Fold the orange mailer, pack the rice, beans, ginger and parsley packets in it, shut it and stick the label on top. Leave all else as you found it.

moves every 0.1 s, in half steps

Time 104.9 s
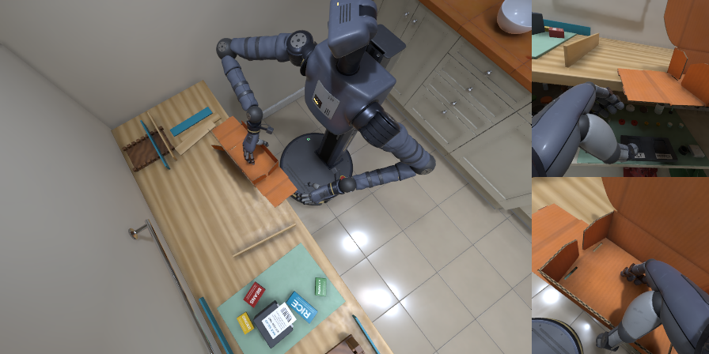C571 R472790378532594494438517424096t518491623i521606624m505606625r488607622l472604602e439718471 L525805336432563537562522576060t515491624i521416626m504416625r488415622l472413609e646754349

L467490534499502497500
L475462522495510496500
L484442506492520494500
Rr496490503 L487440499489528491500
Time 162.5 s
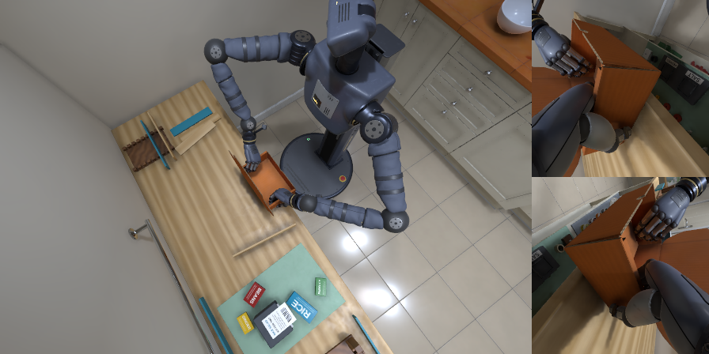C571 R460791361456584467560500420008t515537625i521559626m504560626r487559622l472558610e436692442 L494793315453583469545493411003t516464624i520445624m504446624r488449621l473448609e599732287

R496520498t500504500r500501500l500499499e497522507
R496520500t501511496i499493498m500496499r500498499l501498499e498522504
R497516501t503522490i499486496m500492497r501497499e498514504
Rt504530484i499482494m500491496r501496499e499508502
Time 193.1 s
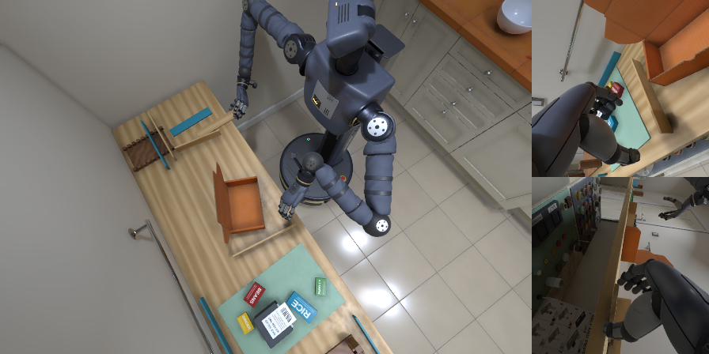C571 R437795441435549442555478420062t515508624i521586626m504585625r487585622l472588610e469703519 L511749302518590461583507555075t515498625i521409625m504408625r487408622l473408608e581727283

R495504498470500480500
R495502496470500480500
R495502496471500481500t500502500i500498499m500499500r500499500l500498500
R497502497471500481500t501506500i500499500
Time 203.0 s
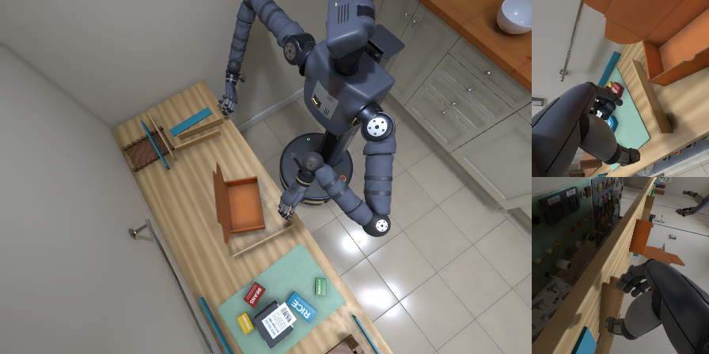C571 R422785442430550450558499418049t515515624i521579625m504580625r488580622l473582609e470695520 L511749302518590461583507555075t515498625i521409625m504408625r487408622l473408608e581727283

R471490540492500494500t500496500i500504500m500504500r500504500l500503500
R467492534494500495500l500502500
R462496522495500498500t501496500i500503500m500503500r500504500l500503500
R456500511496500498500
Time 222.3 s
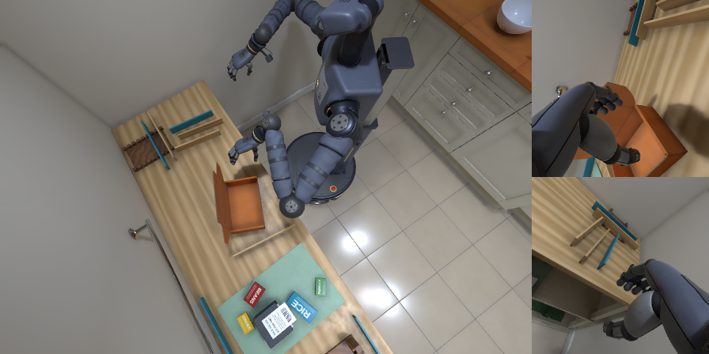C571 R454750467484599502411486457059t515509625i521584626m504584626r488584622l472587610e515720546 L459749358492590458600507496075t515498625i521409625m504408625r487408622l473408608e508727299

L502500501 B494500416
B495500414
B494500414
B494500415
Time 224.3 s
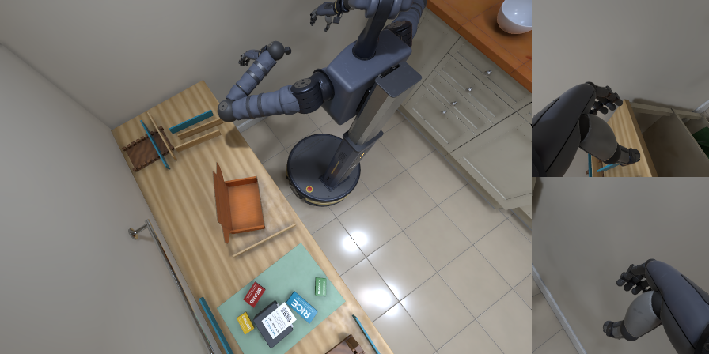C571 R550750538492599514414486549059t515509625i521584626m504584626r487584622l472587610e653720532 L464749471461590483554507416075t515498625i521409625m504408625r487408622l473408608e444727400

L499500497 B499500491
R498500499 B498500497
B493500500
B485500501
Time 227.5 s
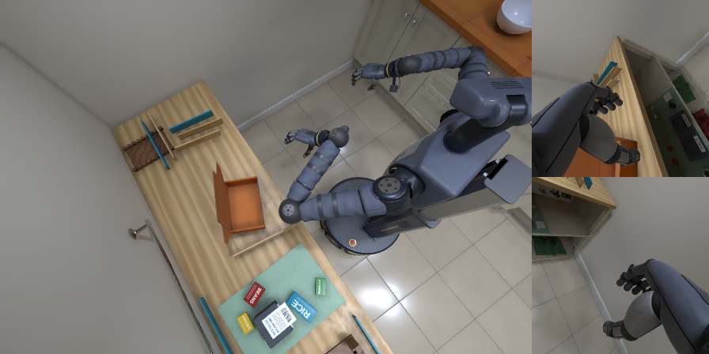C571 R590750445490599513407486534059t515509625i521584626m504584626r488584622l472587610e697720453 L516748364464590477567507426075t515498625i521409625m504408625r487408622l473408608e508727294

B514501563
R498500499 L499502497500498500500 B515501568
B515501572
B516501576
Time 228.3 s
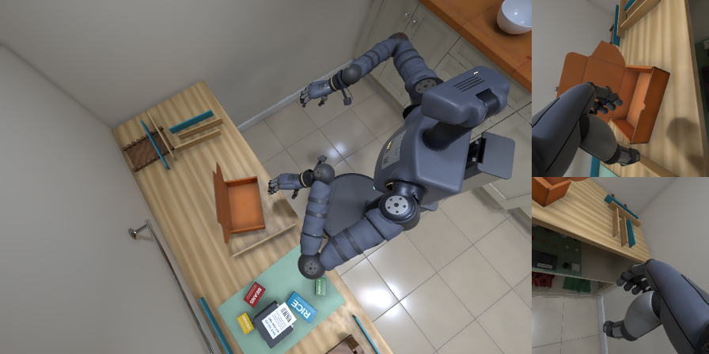C571 R535750422486599508401486492059t515509625i521584626m504584626r487584622l472587610e625721474 L501749317477590464592507461075t515498625i521409625m504408625r487408622l473408608e524727248

R501498498 B518502580
B517502578
B516502576
B515502572
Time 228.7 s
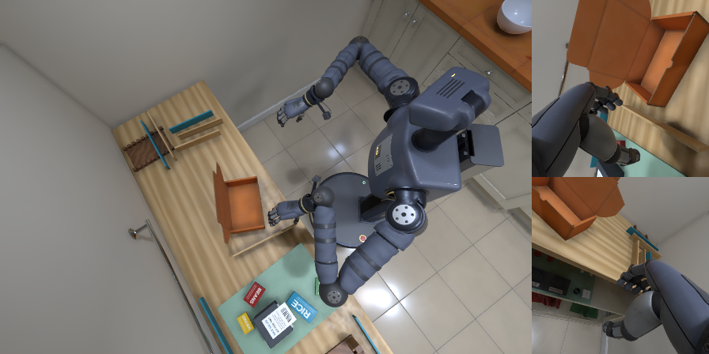C571 R507750396484599504407486466059t515509625i521584626m504584626r488584622l472587610e584721471 L502749286488590459599507487075t515498625i521409625m504408625r487408622l473408608e541727228

B514502567
R502500501 B513501561
B512501555
B510501549
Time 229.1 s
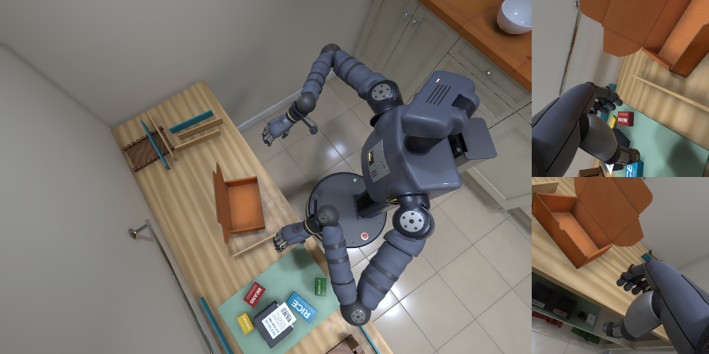C571 R493750374484599501415486450059t515509625i521584626m504584626r488584622l472587610e553721462 L508749266496590457600507505075t515498625i521409625m504408625r487408622l473408608e557727215

B509501543
L499498502 B507501535
R501500503 L499498502 B505501526
B503501518
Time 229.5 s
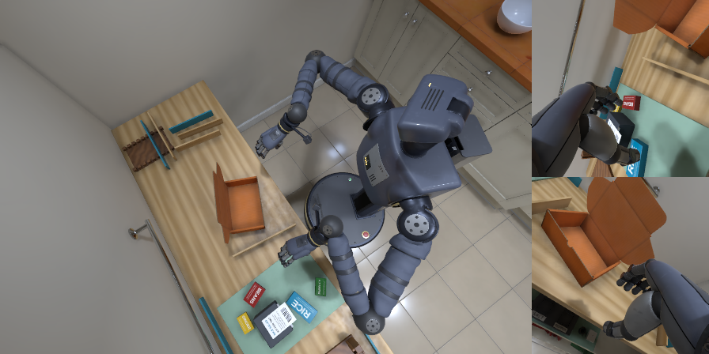C571 R487750363484599500419487442059t515509625i521584626m504584626r488584622l472587610e537721454 L511749256499590457599507514075t515498625i521409625m504408625r487408622l473408608e567727209

R502498505 L501498503 B502501510
L501500503500502500500
hold
hold
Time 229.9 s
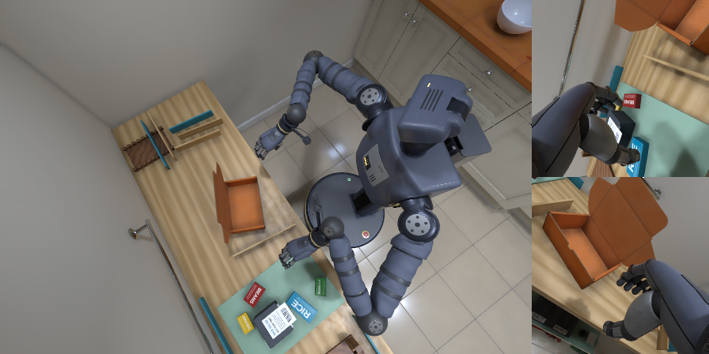C571 R486749362484599499420486441059t515509625i521584626m504584626r487584622l472587610e535720453 L512749255500590457599507515075t515498625i521409625m504408625r487408622l473408608e569727208

L500500496502498501500 B500500500
L499506469510490507500
L499514443518482513500
L506516428523478517500
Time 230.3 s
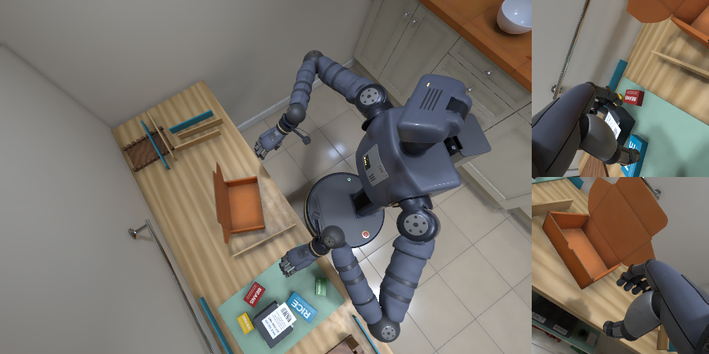C571 R486750362484599499420486441059t515509625i521584626m504584626r488584622l472587610e535720453 L512751247498594466596511525075t515498625i521409625m504408625r487408622l473408608e577726204

L513516427525476518500
L519518429525476518500
L522518431523476517500
L530516434523478517500
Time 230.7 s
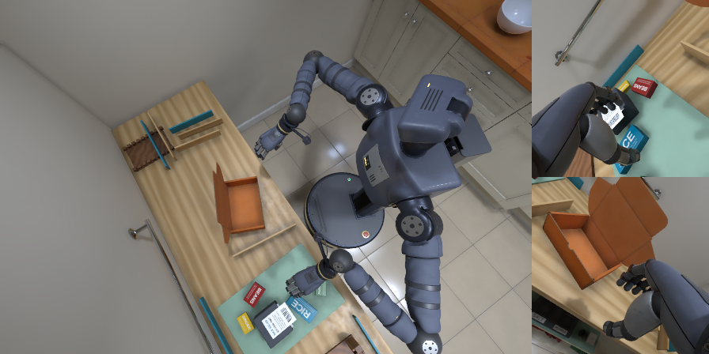C571 R486750362484599499420486441059t515509625i521584626m504584626r487584622l472587610e535720453 L516755232490598482588517544075t515498625i521409625m504408625r487408622l473408608e600716197

L533516436525478518500
L534516439525476518500
L532518440523476517500
L525518439523478517500
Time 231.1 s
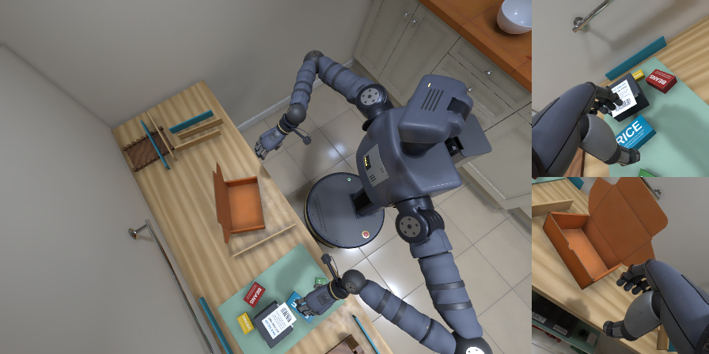C571 R486749362484599499420486441059t515509625i521584626m504584626r488584622l472587610e535720453 L522758221480598495578519560075t515498625i521409625m504408625r487408622l473408608e619695197

L524518436524478515500
L522518436524476515500e539456515
L522522437523476517500
L517536448519482515500
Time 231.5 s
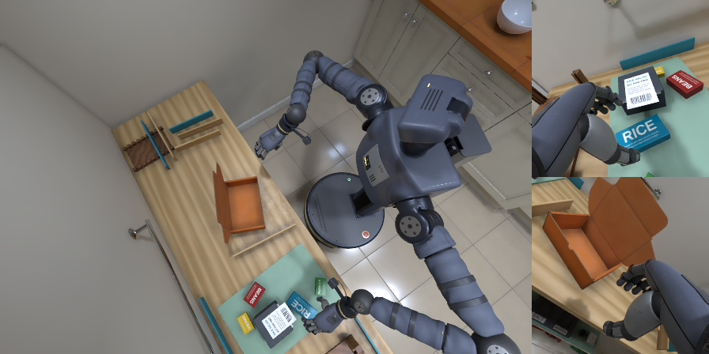C571 R486749362484599499420486441059t515509625i521584626m504584626r487584622l472587610e535720453 L527763206466594509563515576075t515498625i521409625m504408625r487408622l473408608e627685200

L513554462516486509500
L506576476508492506500
L500586489503496503500
L501558498
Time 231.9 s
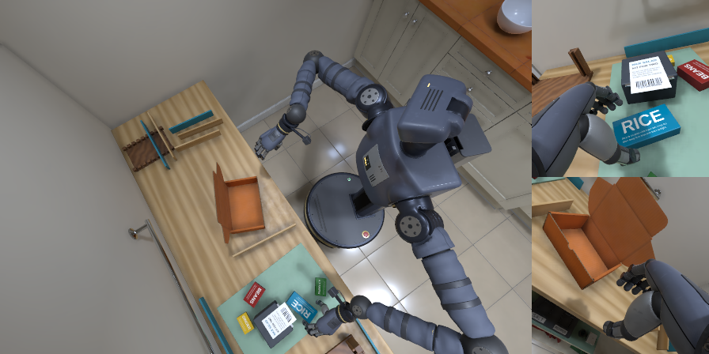C571 R486749361484599499420486441059t515509625i521584626m504584626r487584622l472587610e535720453 L528779202462592513558513580075t515498625i521409625m504408625r487408622l473408608e624691199

L502520501
hold
hold
hold
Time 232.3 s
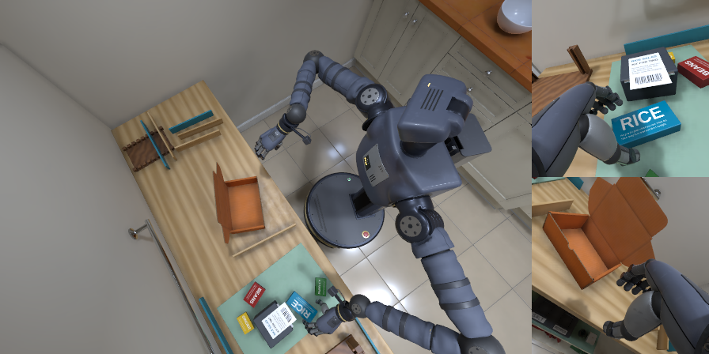C571 R486749362484599499420486441059t515509625i521584626m504584626r488584622l472587610e535720453 L528780202462592513558513580075t515498625i521409625m504408625r487408622l473408608e624692198

hold
L499500497
hold
hold
hold
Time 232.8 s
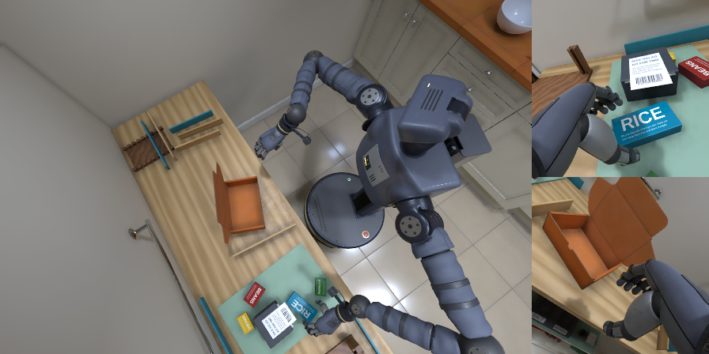C571 R486749362484599499420486441059t515509625i521584626m504584626r487584622l472587610e535720453 L528780202462592513558513580075t515498625i521409625m504408625r487408622l473408608e623692198

L491510500500498500500
L484522502500494500500
L480528500
L480528500
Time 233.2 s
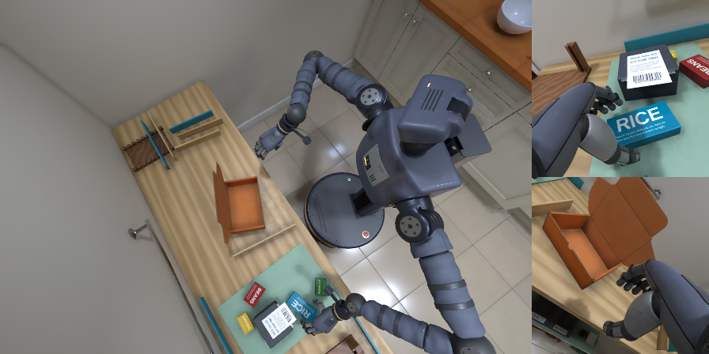C571 R486749362484599499420486441059t515509625i521584626m504584626r487584622l472587610e535720453 L525784202462592512556513582075t515498625i521409625m504408625r487408622l473408608e620697197

L483530503
L485532509t500497500i500503500m500504500r500503500l500502501
L490526508i500502500m500501500
L496516505t500493500i500505500m500502499r500503500
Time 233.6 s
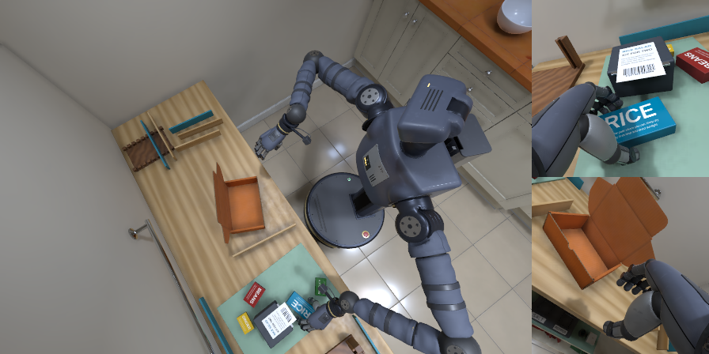C571 R486749362484599499420486441059t515509625i521584626m504584626r488584622l472587610e535720453 L522790203462592512556513582071t515496625i521411625m504410626r487410622l473409609e616703196

L499506502t499500500i500501500m500501500
Lt500495500i500503500m500502500
Lt499500500i500499500
Lt500497500i500504500m500504500r500504500l500504500
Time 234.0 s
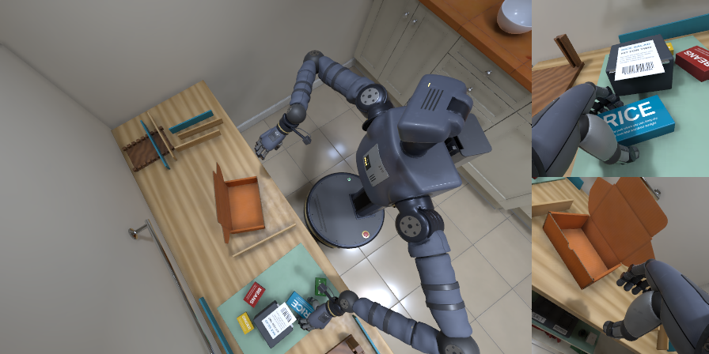C571 R486749362484599499420486441059t515509625i521584626m504584626r488584622l472587610e535720453 L522791203462592512556513582067t515495625i521413625m504412625r487411622l473410609e616703196

Lt500496500i500505500m500505500l500505500
Li500505500m500505500r500505500l500505500
Lt500495500i500505500m500505500r500505500l500505500
Li500505500m500505500r500505500l500506500
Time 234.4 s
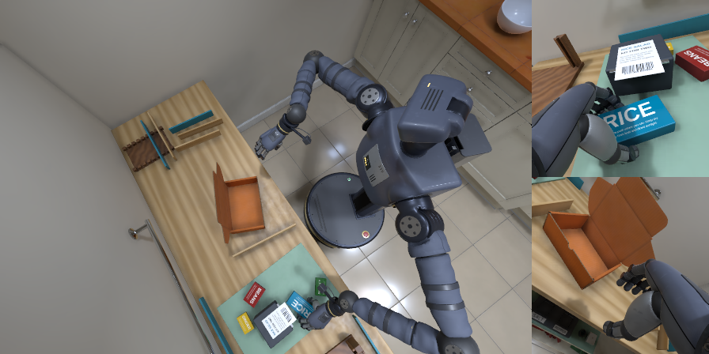C571 R486749362484599499420486441059t515509625i521584626m504584626r488584622l472587610e535720453 L522791203462592512556513582059t516493624i521419625m504418625r488418622l473417609e616703196

Lt499495500i500501500m500505500r500505500l500505500
Lt499495500i500499500m500505500r500505500l500505500
Lt499500500m500505500r500505500l500506500
Lt499495500i500503500m500500499r500505500l500503500
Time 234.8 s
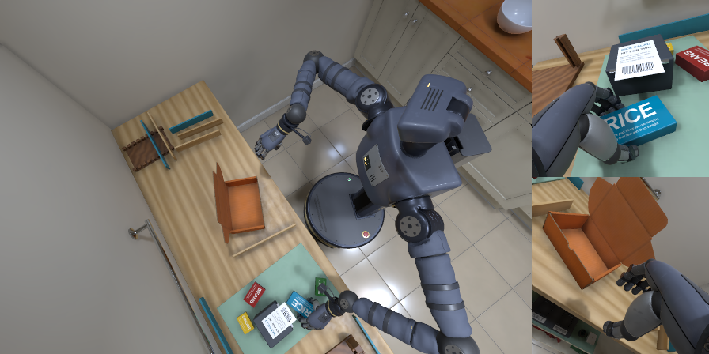C571 R486749362484599499420486441059t515509625i521584626m504584626r488584622l472587610e535720453 L522791203462592512556513582057t516493624i521419625m504423625r487423622l473423609e616703196

Lt500490500i500506500m500500499r500503500l500501500
L500500500t500485499i500507499m500501499r500501500
L505490504t500487499r500503499l500501500
L511476509t499487499i500506499m500504500l500502500
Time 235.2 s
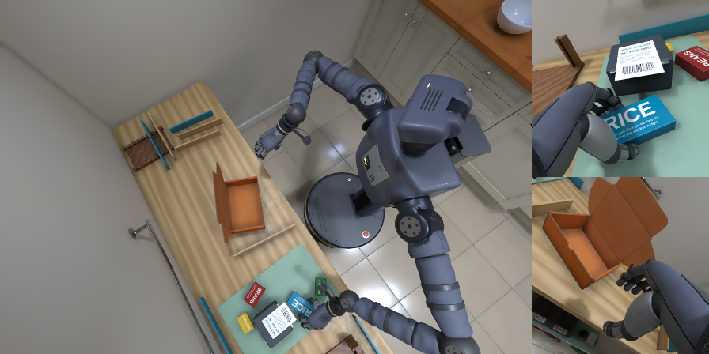C571 R486750361484599499420486441059t515509625i521584626m504584626r488584622l472587610e535720453 L523790204462592512556513582054t517491624i521422625m504422625r487424622l472423609e616703197

L521454516
L528436521m500503500
L522432514l501502500
L508436506
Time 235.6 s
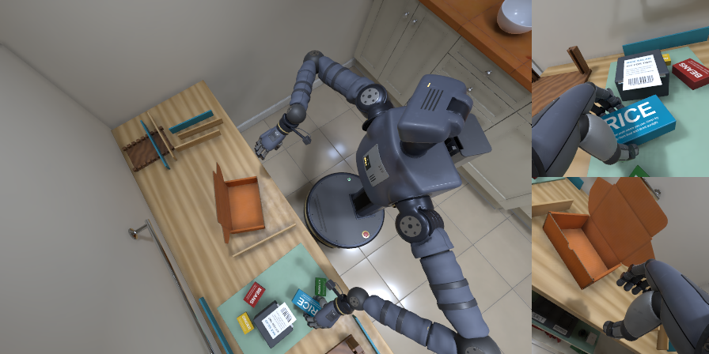C571 R486749362484599499420486441059t515509625i521584626m504584626r487584622l472587610e535720453 L527778207462592511556513582053t516491624i521423625m504423625r487424622l472424609e622694198

L500440500
L498446499
L499466502
hold
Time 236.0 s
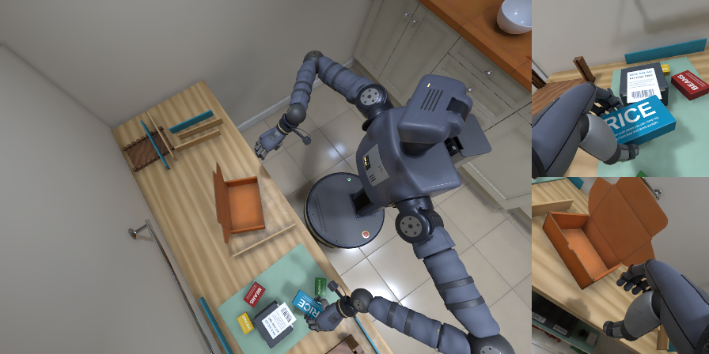C571 R486749362484599499420486441059t515509625i521584626m504584626r488584622l472587610e535720453 L527768207462592511556513582053t516491624i521423625m504423625r487424622l473424609e626688200

L500498500
hold
L498496504
L485482524500506500500
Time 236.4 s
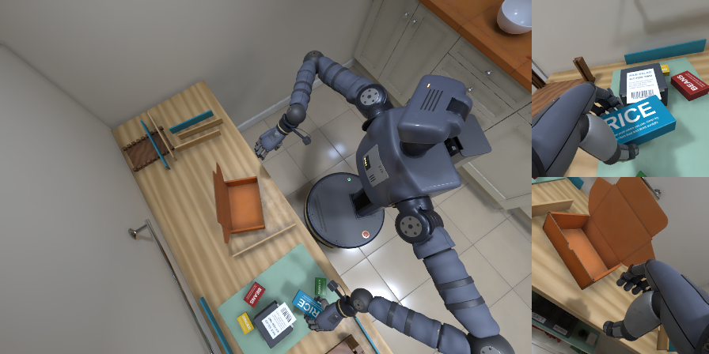C571 R486749361484599499420486441059t515509625i521584626m504584626r488584622l472587610e535720453 L527767208462592512556513582053t516491624i521423625m504423625r487424622l472424609e626688200

L469472550500510500500
L455478572500514500500
L445492583500516500500t498487499r501502500
L441498587500516500500
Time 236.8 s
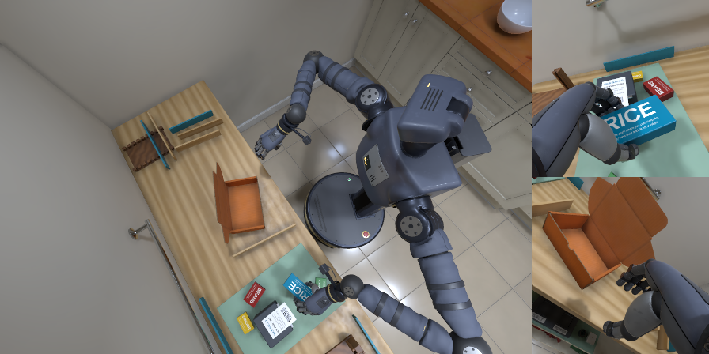C571 R486749362484599499420486441059t515509625i521584626m504584626r487584622l472587610e535720453 L516764224463592516565513575053t516491624i521423625m504423625r487424622l473424609e619697197

L441500587500516500500
L443500588500518500500
L445498589500518500500
L443498588501518503500e416570517
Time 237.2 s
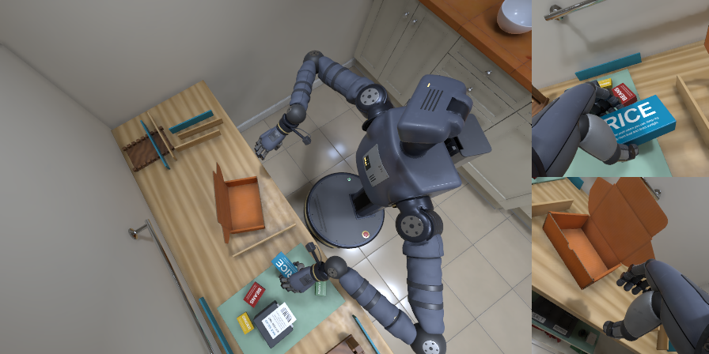C571 R486749362484599499420486441059t515509625i521584626m504584626r488584622l472587610e535720453 L504764243466592520574513566053t516491624i521423625m504423625r488424622l473424609e603715197

L443498588501518503500e412562524
L443498588500516500500e410558530
L445500589500516500500e408552538
L443500588500518500500e413544542
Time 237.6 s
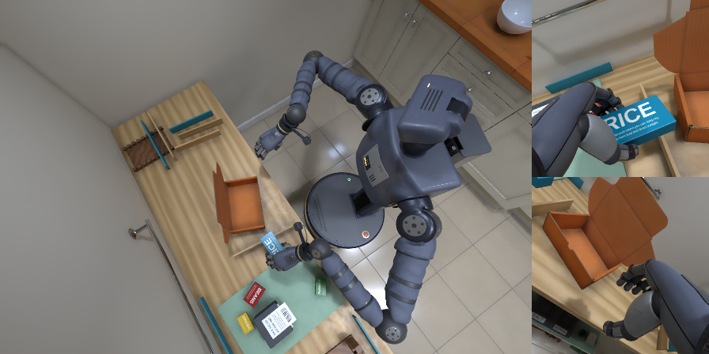C571 R486750362484599499420486441059t515509625i521584626m504584626r487584622l472587610e535720453 L491764263469592524582513556053t516491624i521423625m504423625r488424622l473424609e583728203

L443498588500518500500e415536547
L443498588502516501500e418530551
L445498587501516503500e423524555
L445498589499518502500e426518557
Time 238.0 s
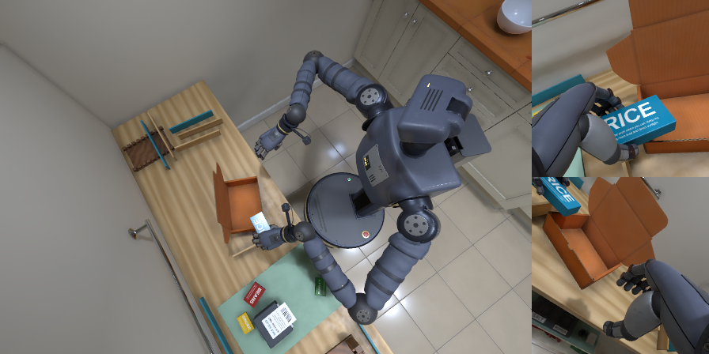C571 R486749362484599499420486441059t515509625i521584626m504584626r488584622l472587610e535720453 L478764282472592528588513545053t516491624i521423625m504423625r488424622l473424609e565735214

L443498588500518500500e429514560
L443498588502516501500e432510564
L444498586502516501500e436504563
L445500587500516500500e440500565
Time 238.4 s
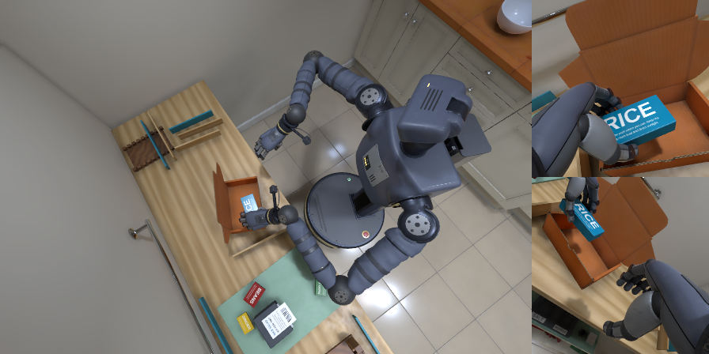C571 R486750362484599499420486441059t515509625i521584626m504584626r488584622l472587610e535720453 L466764302476592532594513533053t516491624i521423625m504423625r488424622l473424609e549737228

L447504584499516502500e448500567
L455516572501514503500e460504559
L463534558502512501500
L474554539502508501500
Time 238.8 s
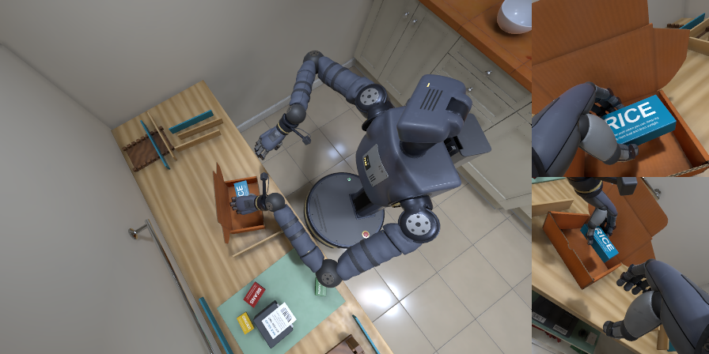C571 R486750362484599499420486441059t515509625i521584626m504584626r488584622l472587610e535720453 L456769317480592534596513523053t516491624i521423625m504423625r488424622l473424609e540738241

L483572523
L493586510500502500500
L499588502e516532514
L501570498e514524508
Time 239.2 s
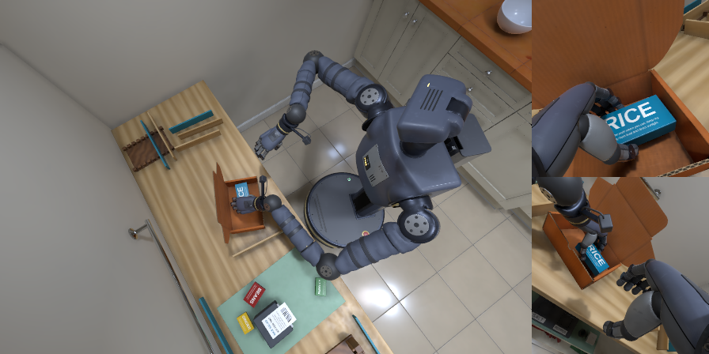C571 R486749362484599499420486441059t515509625i521584626m504584626r488584622l472587610e535720453 L455787319480592534597513522053t516491624i521423625m504423625r488424622l473424609e542745246

L501546498e510518507
L503524499e505510502
L503510499t498490500i500504500r500502500
Lt499497500i500501500m500501500r500501500l500501500
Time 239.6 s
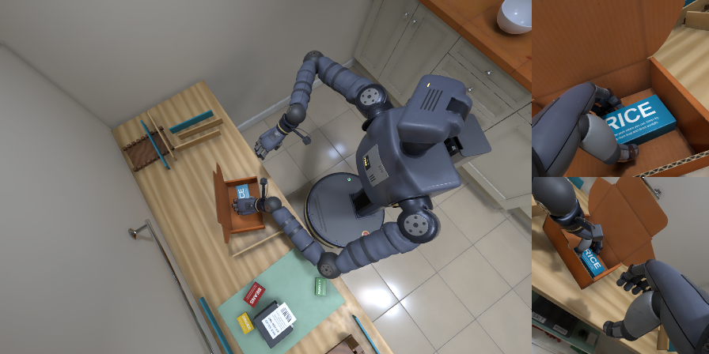C571 R486749362484599499420486441059t515509625i521584626m504584626r488584622l472587610e535720453 L455792319480592534597513522054t516492625i521422625m504423625r488424622l472424609e543747247

Lt500501500i500499500m500499500r500499500l500499500
Lt500502500i500498500m500498500r500498500l500497500
Lt500503500i500497500m500496500r500496500l500496500
Lt500504500i500496500m500495500r500495500l500495500
Lt499506500i500491500m500491500r500489500l500488500
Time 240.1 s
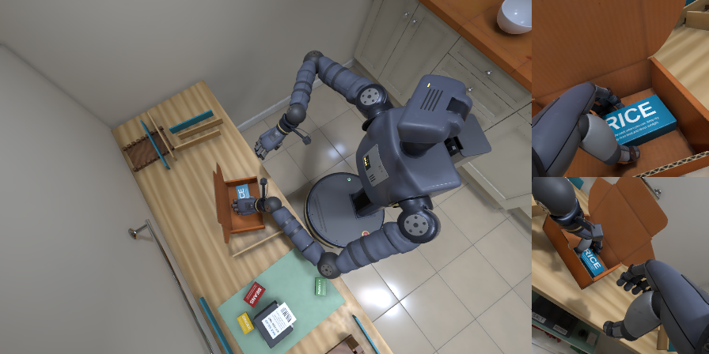C571 R486749362484599499420486441059t515509625i521584626m504584626r488584622l472587610e535720453 L455792319480592534597513522063t517496625i521418625m504418625r488419622l472418609e543747247

L500500500t498505500m500492500
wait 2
Lt498501499
hold
Lt498500499
Lt498500500
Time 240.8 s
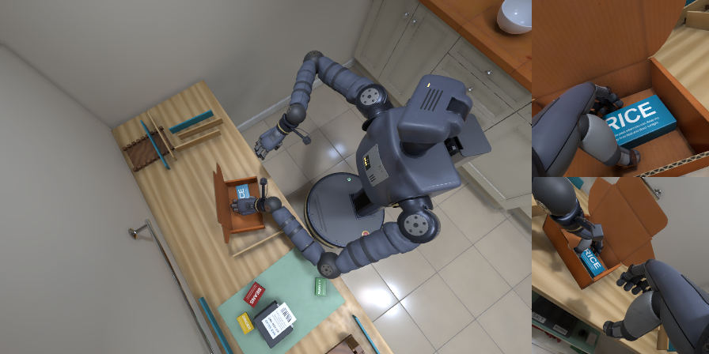C571 R486749362484599499420486441059t515509625i521584626m504584626r488584622l472587610e535720453 L455792319480592534597513522073t515499624i521412625m504411625r488411622l472410609e543747247

Lt498499500
L500494500
L500456500
L499416497t500498500
L501402492t501497500e484456477
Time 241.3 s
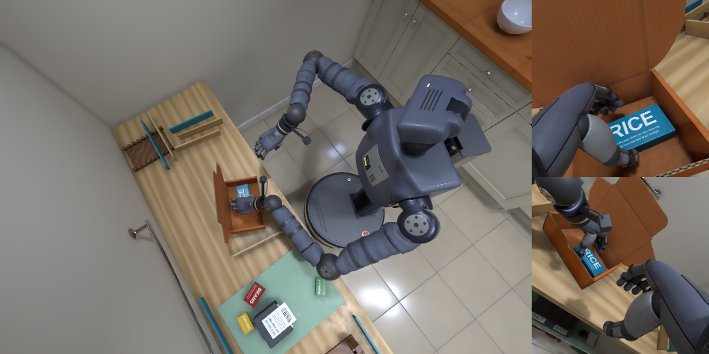C571 R486750362484599499420486441059t515509625i521584626m504584626r488584622l472587610e535720453 L455783319480592534597513522072t514498624i521411625m504411625r488411622l472410609e541744246

L503410484498504499500l500499500
L507426470496508500500
L509444451494510499500i500499500r500499500
L513462433492514499500
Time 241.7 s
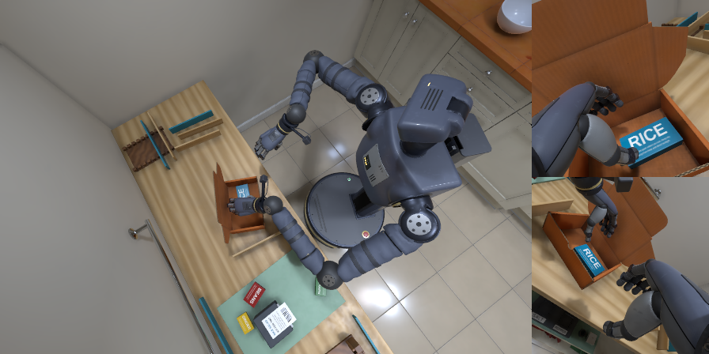C571 R486750362484599499420486441059t515509625i521584626m504584626r488584622l472587610e535720453 L456767312482593532598513517069t514496624i521411625m504411625r488411622l472409609e541736238

L515478419492518499500t501501500m500499500l500499500
L518490407490522498500e539466428
L518496401488522497500i500499500m500499500r500499500e545466428
L519498399487522499500e547466435
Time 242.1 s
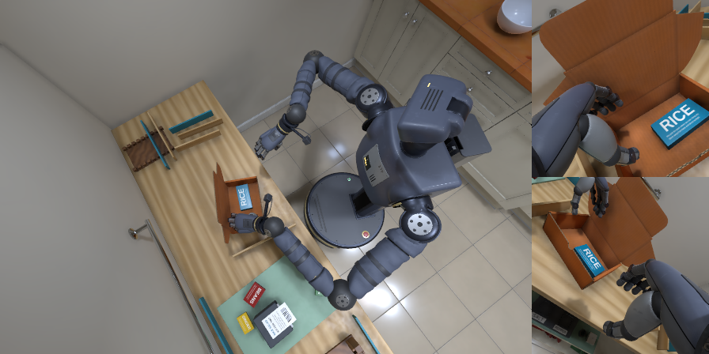C571 R486750362484599499420486441059t515509625i521584626m504584626r488584622l472587610e535720453 L460764292487595527599513501071t515496624i521410625m504410625r487410622l472409609e549729223

L519500399487524499500m500499500
L517500398488524497500
L516500397488522497500l500498499
L515498399487522499500
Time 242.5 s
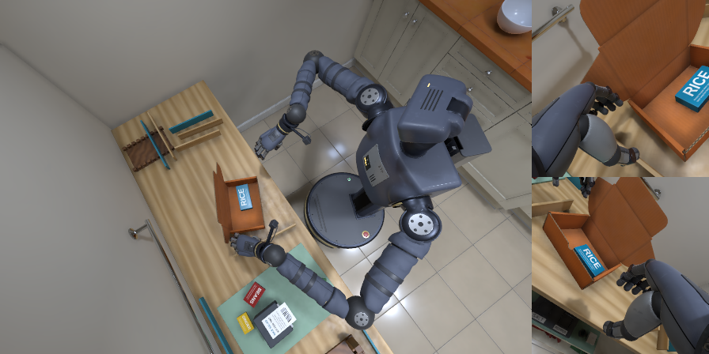C571 R486749362484599499420486441059t515509625i521584626m504584626r488584622l472587610e535720453 L464764270493598520598511483072t515496624i521410625m504410625r487409622l472409609e559723212

L515500399487522499500r500499500
L513500398487524499500
L513500398487524499500
L511500398487522499500
